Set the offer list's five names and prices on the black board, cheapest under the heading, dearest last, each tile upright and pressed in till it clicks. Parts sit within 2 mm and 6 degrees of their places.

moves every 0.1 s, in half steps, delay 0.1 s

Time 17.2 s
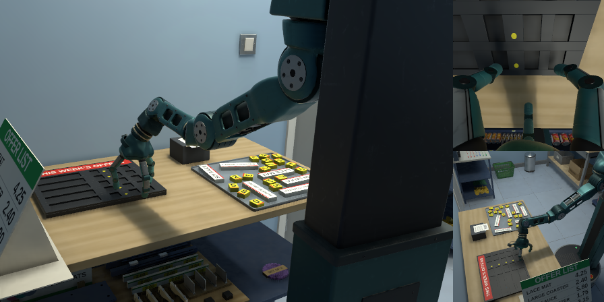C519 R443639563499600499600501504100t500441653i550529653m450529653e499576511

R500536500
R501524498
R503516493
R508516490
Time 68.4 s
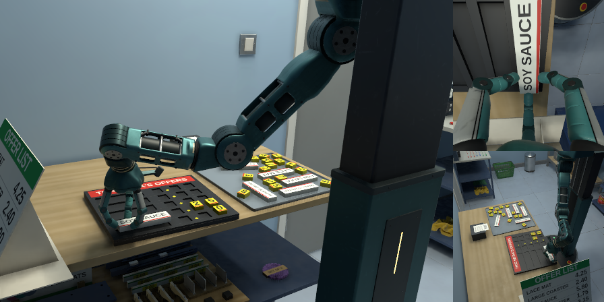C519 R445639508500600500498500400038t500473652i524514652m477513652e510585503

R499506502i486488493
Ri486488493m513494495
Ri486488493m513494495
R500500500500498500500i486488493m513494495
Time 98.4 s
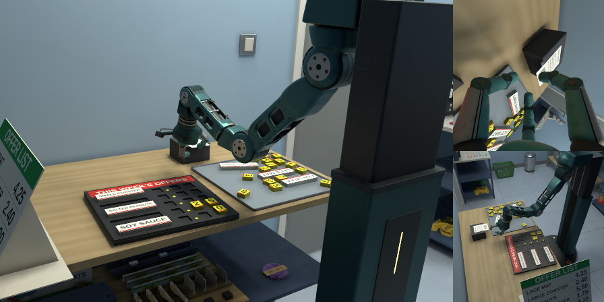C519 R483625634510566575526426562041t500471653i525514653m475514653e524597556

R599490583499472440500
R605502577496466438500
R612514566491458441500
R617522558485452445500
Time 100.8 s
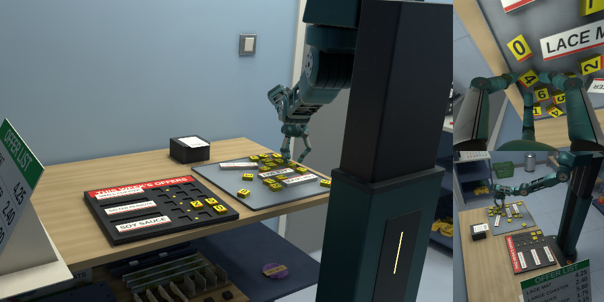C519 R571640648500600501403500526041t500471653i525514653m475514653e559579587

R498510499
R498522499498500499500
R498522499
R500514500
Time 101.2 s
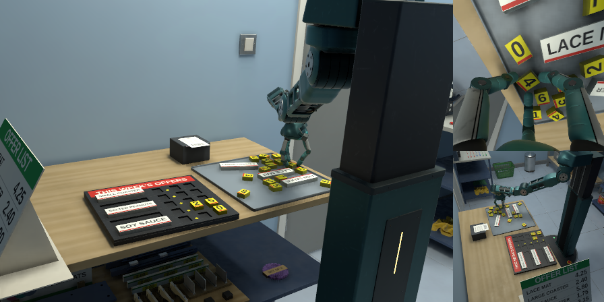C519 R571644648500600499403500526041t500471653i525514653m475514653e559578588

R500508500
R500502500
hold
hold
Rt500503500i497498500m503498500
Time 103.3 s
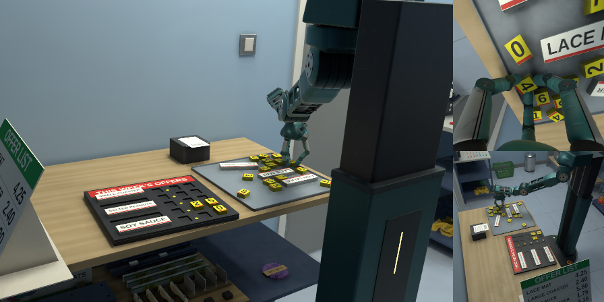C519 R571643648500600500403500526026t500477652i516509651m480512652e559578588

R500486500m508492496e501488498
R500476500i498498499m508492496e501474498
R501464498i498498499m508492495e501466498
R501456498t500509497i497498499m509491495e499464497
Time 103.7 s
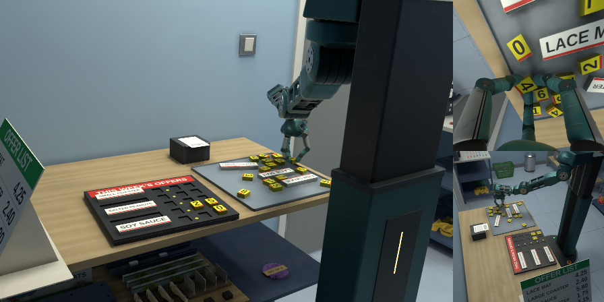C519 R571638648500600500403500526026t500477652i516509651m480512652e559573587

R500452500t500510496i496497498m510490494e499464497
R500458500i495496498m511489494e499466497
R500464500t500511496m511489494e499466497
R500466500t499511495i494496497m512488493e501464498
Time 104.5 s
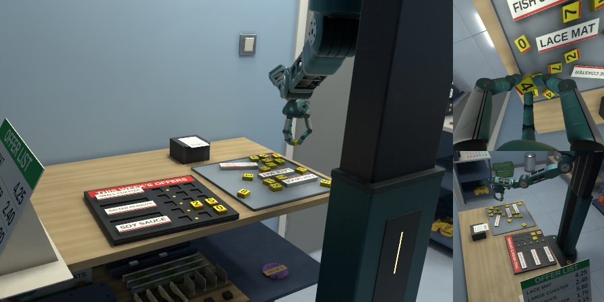C519 R571621648500600500403500526025t500478652i515509651m480512652e559558587

R498464499i496497498m511488493e499464497
R500464500i496497498m511488493e501464498
R500466500t499511495i496497498m511488493e500464500
R500466500t499511495i496497498m511487493e501464498
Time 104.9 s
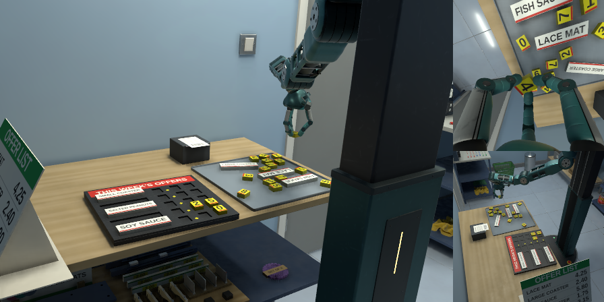C519 R571613648500600500403500526026t500478652i515509651m480512652e559550587

R500464500i496497498m511487493e501464498
R500464500i497498498m511487493e501464498
R501466498t499511496m511487494e501464498
R500460500t499511496i497498499m511487494e501462498
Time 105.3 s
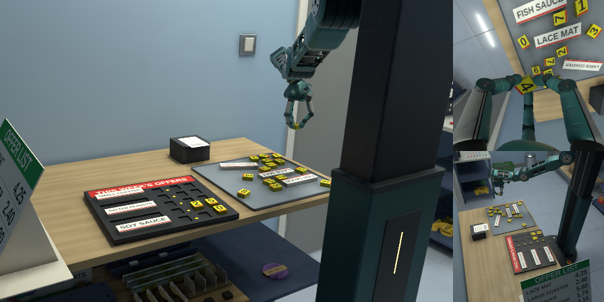C519 R571605648500600500403500526026t500478652i516509651m480512652e559542587

R500462500t499511496m511487493e500462500
R500464500t499512495i497498499m511487493e500462500
R500464500t499512495m511487493e501462498
R500462500t499511495i497498499m511487493e500462500
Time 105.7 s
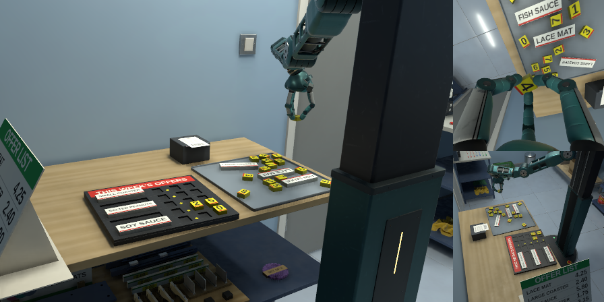C519 R571597648500600500403500526026t500478652i516509651m480512652e559534587

R500462500t499511495m511487493e501464498
R500464500t499511495m511487493e501464498
R500470500t499511495m511487493e500462500
R500480500t499511495m511487493e500462500
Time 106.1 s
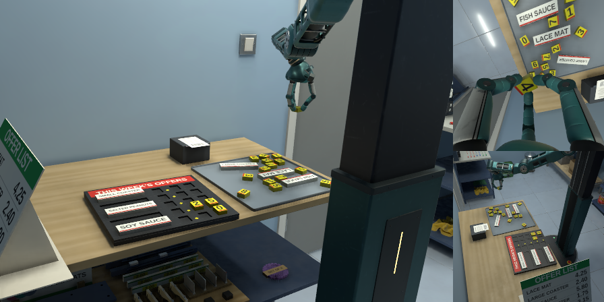C519 R571589648500600500403500526026t500478652i516509651m480512652e559526587

R500490500t499511495m511487493e500478500
Rt499511495m511487493e501494498
Rt499511495m511487493
Rt499511495m511487493
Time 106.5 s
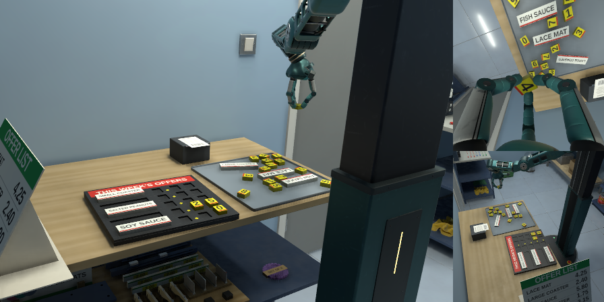C519 R571588648500600500403500526026t500478652i516509651m479512652e559523587

Rt499511495m511486493
Rt499510495m511486493
R492504499502502501500t499510496m511486493
R480512497503506503500t499511496m511486493
R464526493507510505500t499511495m511486493
R449540489510514508500t499511495m511486493
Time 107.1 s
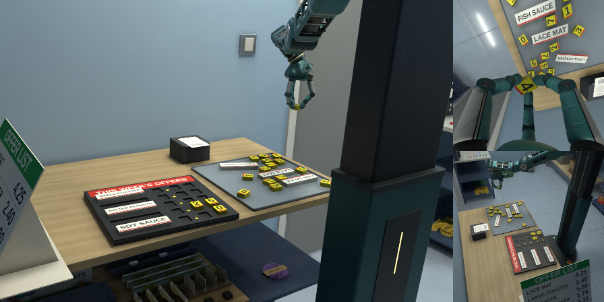C519 R568590648499600502404498529026t500478652i516509651m480512652e558525586

R431552484513520511500t499511495i497499499m511486493
R415560480517526513500t499510496m511486493
R403566474518530515500t499510496m511486493
R398568470520532516500t499510496m511486493
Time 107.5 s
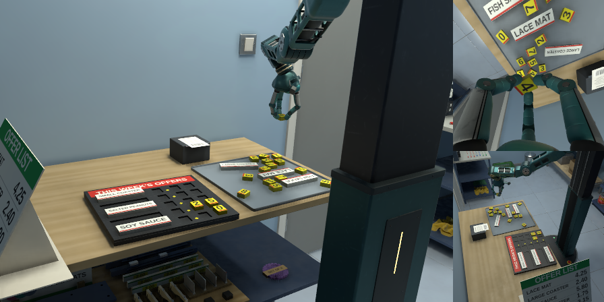C519 R552602645492599513411487543026t500478652i516509651m479512652e552533579

R396568464519534518500t499511495i497499499m511486493
R394564459516536519500t499511495i497499499m511486493
R394556453516540519500t499511495i497499499m511486493
R395552445514542520500t499511495m511486493
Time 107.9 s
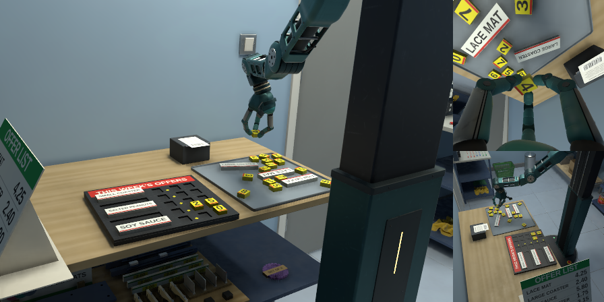C519 R529616637485594530427469562026t500478652i516509651m479512652e544542569

R396544437511542521500t499510496i497499499m511486493
R396536430509544523500t499510496i497499499m511486493
R402528422504548523500t499510496i497499499m511486493
R404522414500550523500t499511495i497499499m511486493
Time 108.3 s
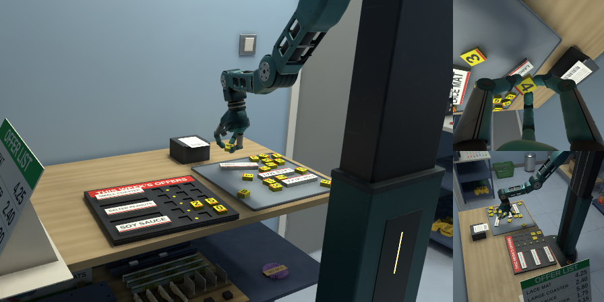C519 R505625624484589542457455578026t500478652i516509651m480512652e539550556

R409514407494550521500t499511495i497499499m511486493
R418506402488550519500t499511495i497499499m511486493
R429504396485550518500t499511496i497499499m511486493
R442506388479550516500t499510496i497499499m511486493
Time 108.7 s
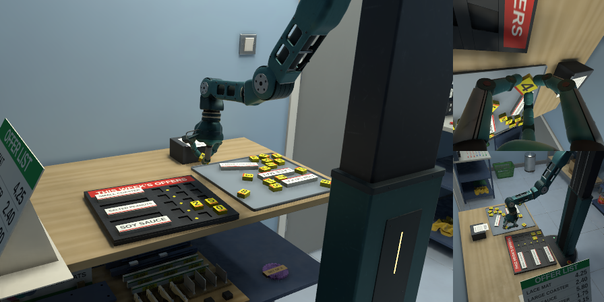C519 R486628603487589544496456590026t500478652i516509652m479512652e536555545

R455508382474548512500t499510495i497500498m511486493
R467510378471544508500t499511495i497500499m511486493
R477512376470542506500t499511495i497500499m511486493
R485514377469540503500t499511495i497500499m511486493
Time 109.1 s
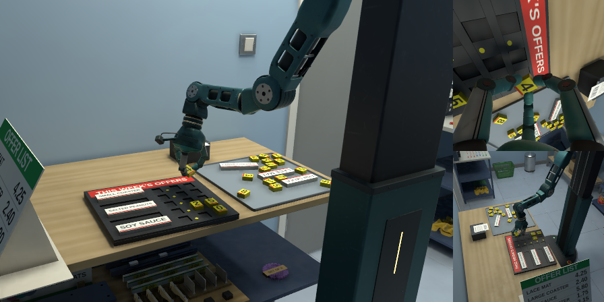C519 R477630577493595529531474591026t500478652i516509651m480512652e537559534

R491514383470538501500t499511495i497500499m511486493
R498514394472534500500t499511495i497500499m511486493
R500514410477528500500t499510496i497500499m511486493
R502514428481522499500t499510496i497500499m511486493
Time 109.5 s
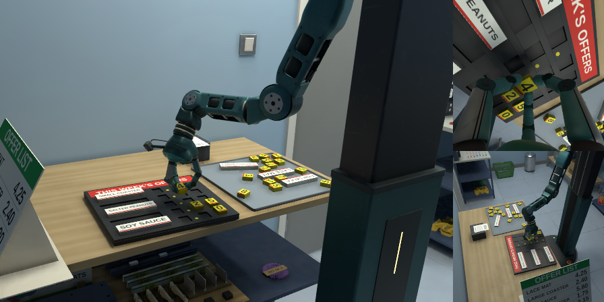C519 R475634552498599510555493583026t500478652i516509651m480512652e542562527

R501512447485514499500t499510496i497500499m511486493
R501512464490510498500t499511495i497500499m511486493
R501514481494506498500t499511495i497500499m511486493
R500516494t499511495i497500499m511486493
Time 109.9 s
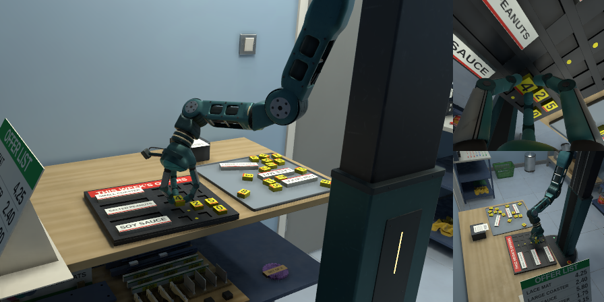C519 R475636541500600501564499577026t500478652i516509651m480512652e543562525

R500514500t499511495i497500499m511486493
R501510503499500502500t499510496i497500499m511486493
R499506502t499510496i497500499m511486493
Rt499510495i497500499m511486493
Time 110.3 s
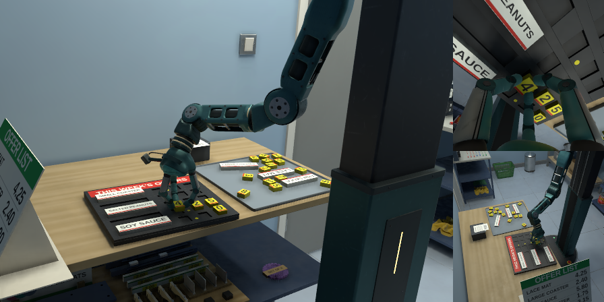C519 R475639540500600500564500577026t500478652i516509651m480512652e542562525

R500500500t499511495i497500499m511486493
Rt499511495i497500499m511486493
Rt499511496i497500499m511486493
Rt499510496i497500499m511486493
Rt499511496i497500499m511486493
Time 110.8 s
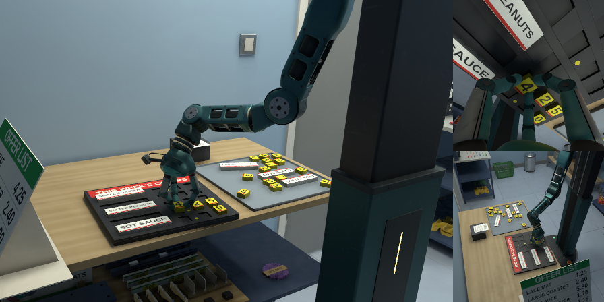C519 R475639540500600500564500577026t500478652i516509651m480512652e542562525

R497502501497494497500t499511495i497500499m511486493
R496506505493488495500t499511495i497500499m511486493
R496508505495490496500t499511495i497500499m511486493
R497506503t499510495i497500499m511486493
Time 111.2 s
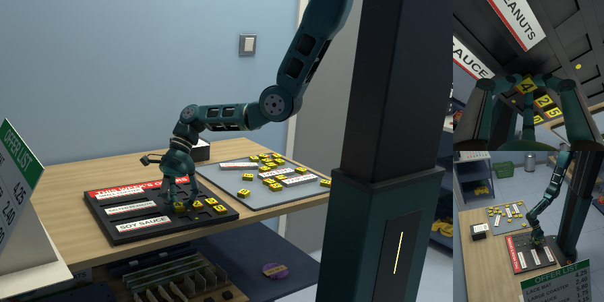C519 R474640541502600497560501580026t500478652i516509651m480512652e539561527

R500504500t499510496i497501499m511486493
R500504500t499511496i497501499m511486493
R500506500t499511495i497501499m511486493
R500504500t499511495i497501499m511486493
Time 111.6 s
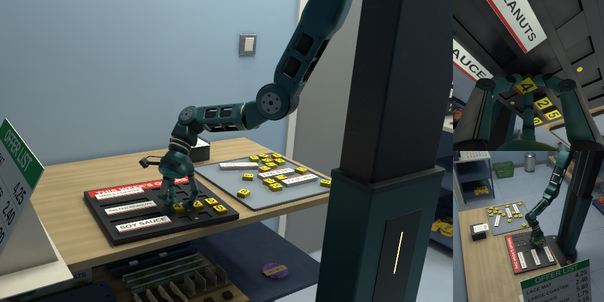C519 R474642541503600497559501581026t500478652i516509651m480512652e537560528

R500504500t499511495i497501499m511486493
Rt499510496i497501500m511486493
R500500500t499510496i497501500m511486493
Rt499510496i497501500m511486493
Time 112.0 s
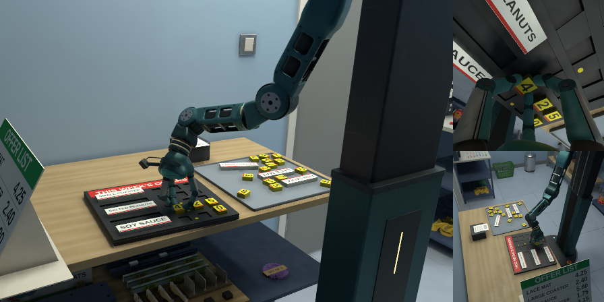C519 R474642541502600497559501581026t500478652i516509651m480512652e537560528

R500502500t499509496i498501499m512490494
Rt500504499i499500500m505494498
R500504500t500499500i501500500m499500500
hold
Rt500498500i502501500m499501500
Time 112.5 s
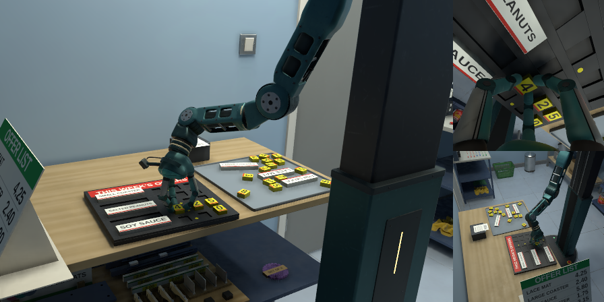C519 R474642541502600497559501581027t500477652i516509651m478513652e537560528

Rt500498500i503502500m499501500
Rt500496500i505503501m497502500
Rt500494500i509505501m495503500
Rt500493501i511506502m495503501
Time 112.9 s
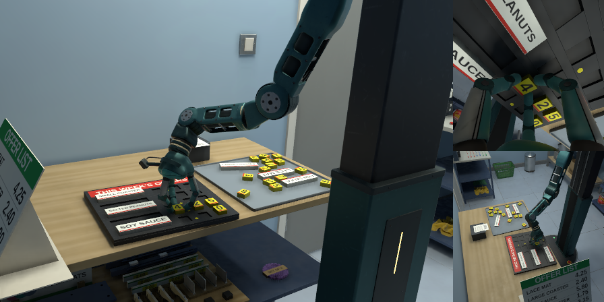C519 R474642541502600497559501581032t500475651i518510651m477513652e537560528

R502498501t500494501i511506502m495503501
R502492501t500495501i510506502
R500486500t500500501i508504502m501500500
R500480500t500502500i500500501m503498500
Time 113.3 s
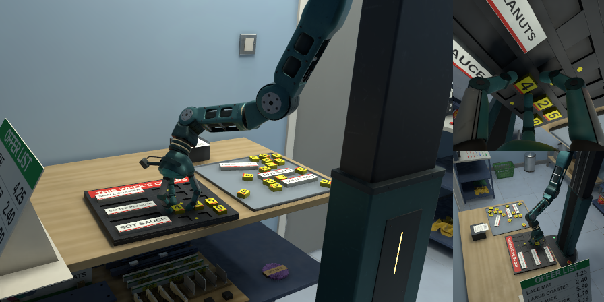C519 R474641541503600497559501581049t500468652i529517652m472516653e538561528

R500482500t500503500i496498500
R500486500
R509486505500504500500
R518486515500510500500
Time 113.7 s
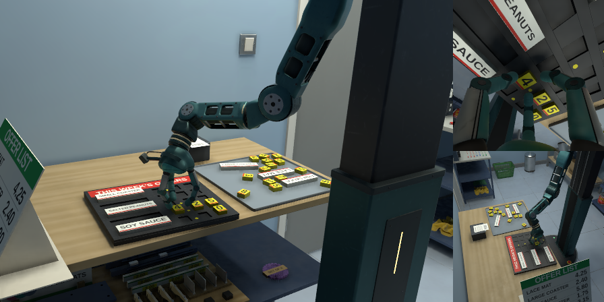C519 R474637541502600497559501581043t500471653i527515653m475515653e540561527

R533484532502520501500i499499500
R551482545502530501500
R571482559504540501500
R585484569506548502500
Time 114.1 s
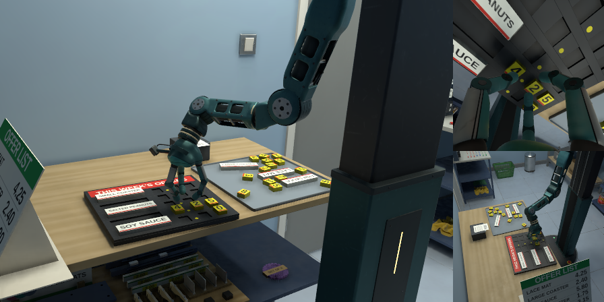C519 R483634549501600497573501569042t500471653i526515653m475515653e550564524

R597486576504556501500
R607490579503562499500
R610496581501564498500
R610500581501564498500
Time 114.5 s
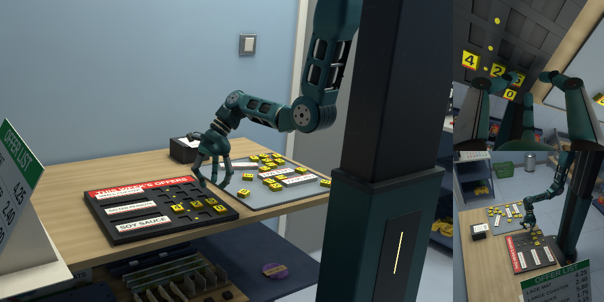C519 R505631565500600499595501532042t500471653i525515653m475515653e562566518

R613504580501564498500
R616510579501564496500
R608514569501560496500
R598518563501556498500
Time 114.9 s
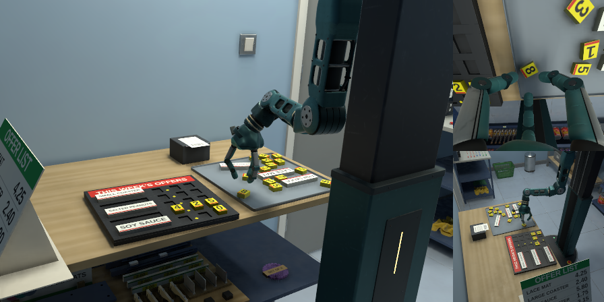C519 R530632582500600499599500484042t500471653i525515653m475515653e565566516

R582518553501546498500
R569518544501538496500
R550518532503528497500
R533516521503518499500
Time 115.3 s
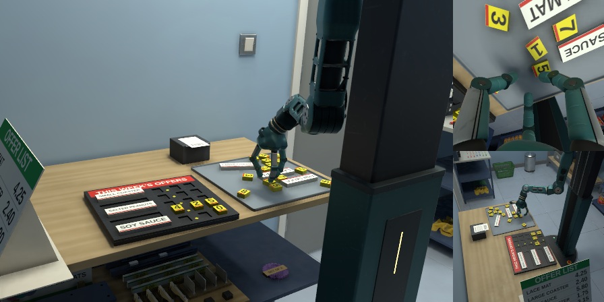C519 R547636592500600499588500453042t500471653i525515653m475515653e565566519

R517516511
R505516504501502498500
R499514502
R500510500
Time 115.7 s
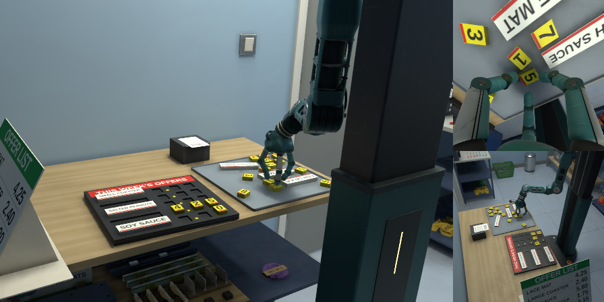C519 R550639594500600500586500448042t500471653i525515653m475515653e565566521

R500504500500500500500
R500502500
hold
hold
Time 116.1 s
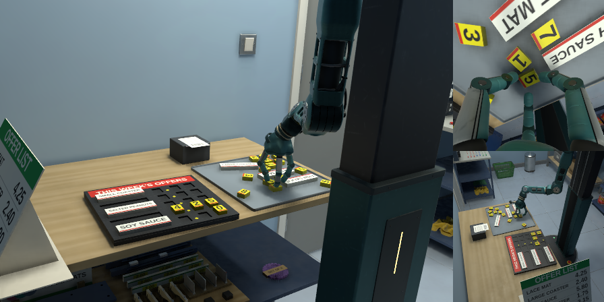C519 R550640594500600500586500448042t500471653i525515653m475515653e565566521

R498510499500502500500
R496522499500504500500
R496522499
R498514499502502501500
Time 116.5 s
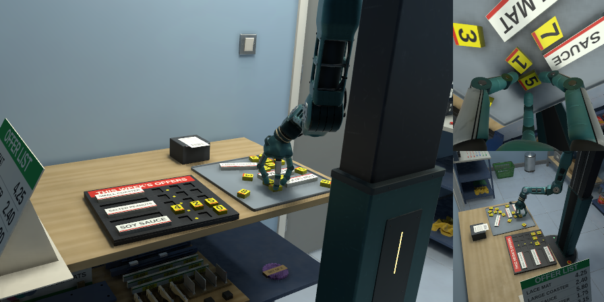C519 R550644594500600500585499447042t500471653i525515653m475515653e565566522

R500508500
hold
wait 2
Rt500506500i495497500m505497500
Rt500511500i490494500m509495500
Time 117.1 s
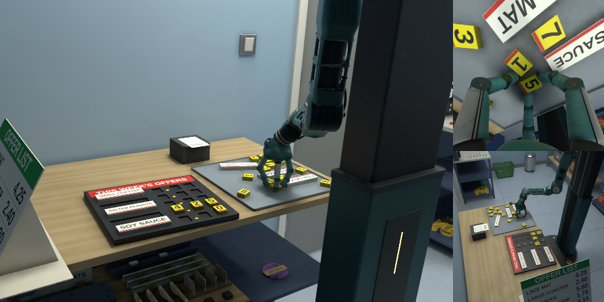C519 R550645594500600500584500446042t500471653i525515653m475514653e565566522

Rt500504499i495497498m505497498
Rt500507497i490494496m510494496
Rt500510495i486492493m514492493
Rt500511495i488493494
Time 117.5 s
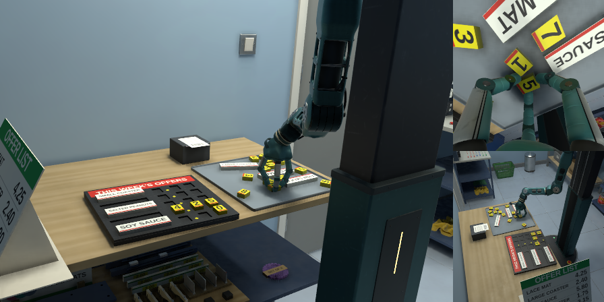C519 R550645594500600500584500446029t500477652i519511652m480512652e565566521

R500496500i491495496
R500490500t500507497i497498498m508495496
R500482500i497498499m508494496
R500474500m508494496
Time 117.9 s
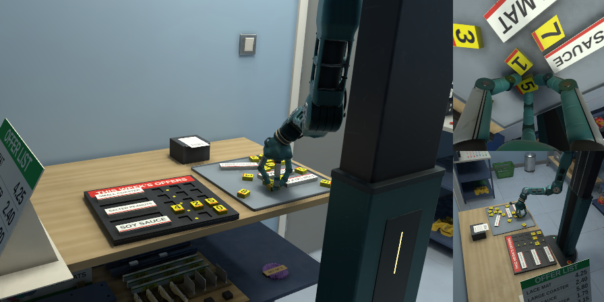C519 R550643594500600500584500446027t500477652i517510651m480511652e565566521

R494468498500496500500m508494496
R485468494498488499500m508494496
R468468488498474499500m507493496
R451470481500462500500m507493496
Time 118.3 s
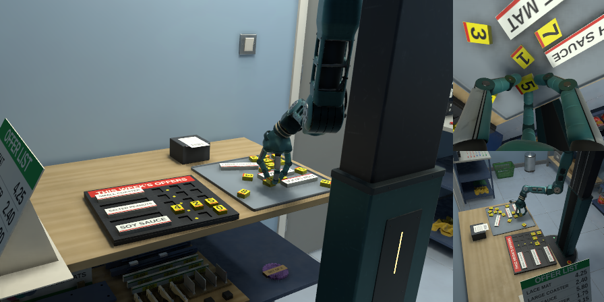C519 R548637593500600500588500452027t500477652i517510651m480511652e565566520

R434474471499448502500i497497498m507493496
R418478462499436502500i497497498m507493496
R409482459500428500500t500508497i496497498m508492496
R402488454500424500500t500509496i495496497m509491495
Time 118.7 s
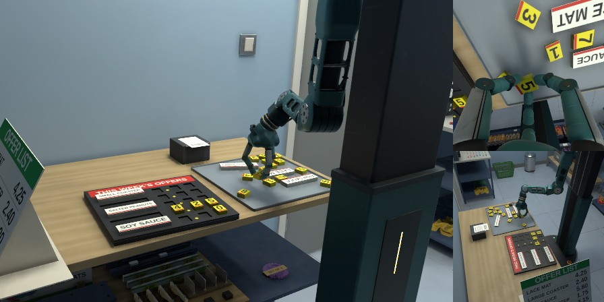C519 R532631586500600500600500492027t500477652i517510651m480511652e563566521

R399496451497420501500t500510496i494495497m510490495
R400504447497420501500t500511496i493495497m511490494
R404510448499424502500i494495497m510489494
R412514449499430502500i494495497m510489494
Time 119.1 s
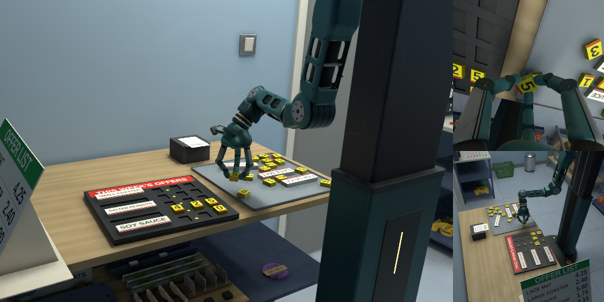C519 R511631576501600500587499549027t500477652i517510651m481511651e557565527

R423516455497438501500i495495497m510489494
R437518463497450501500t500511495i495495497m510489494
R455518472499464502500i495495497m510489494
R471516480499476502500t500510496i498497499m508490496
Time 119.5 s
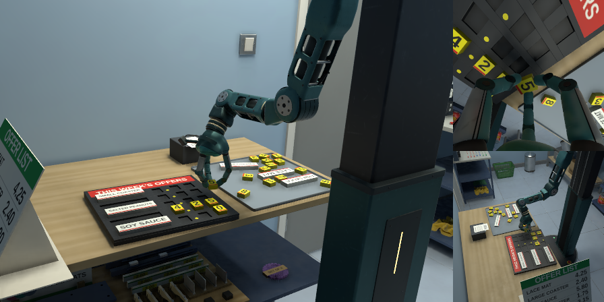C519 R495635567501600500559499581026t500477652i517510651m481511651e547562533

R485516490499486502500t500509496i499498499m507491496
R495516496500494500500i500498500m506491496
R498514499i500498500m507491496
R500512500i499498500m507491496
